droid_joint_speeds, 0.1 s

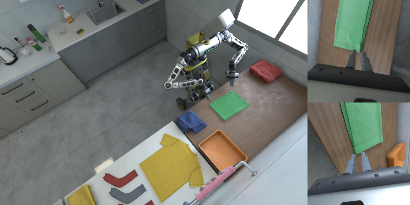R joints 21 60 -48 137 -162 71 -23, 404 -202 63, 67 10 -74, 74 -4 67, 17. L joints 34 46 -62 130 22 -65 154, 414 82 61, 60 -37 -71, -75 4 -66, 16. Torso joints 375. Base. Camera 855 -903 1345, -49 16 -86, 52 84 -14

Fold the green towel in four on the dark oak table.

[0.36, -0.11, -0.05, 0.07, 0.47, 0.42, -0.41, 0.80, 0.41, -0.09, -0.01, -0.10, 0.48, -0.41, -0.39, 0.81, 0.000, 0.000, 0.000, 0.00]
